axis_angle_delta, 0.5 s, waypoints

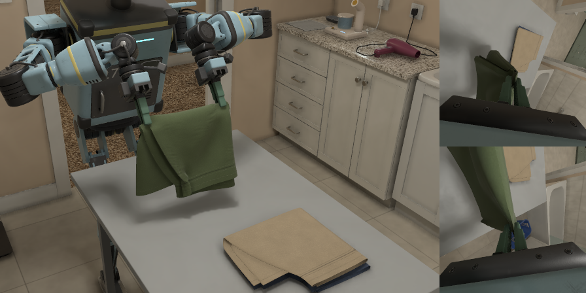R 573 -145 1116, 60 -2 -80, 80 -1 60, 8. L 581 90 1120, 59 -1 -80, 80 -1 59, 7. Base. Camera 1734 -645 1723, -74 47 -48, 53 85 2

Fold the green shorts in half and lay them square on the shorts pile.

right position: 6.6 3.0 0.5; rotation: -0.03 -0.99 -0.10 8.3; gripper: 0.7
left position: 6.7 2.9 0.4; rotation: 0.01 -1.00 -0.09 7.8; gripper: 0.4
base: 0.0 0.0 0.0
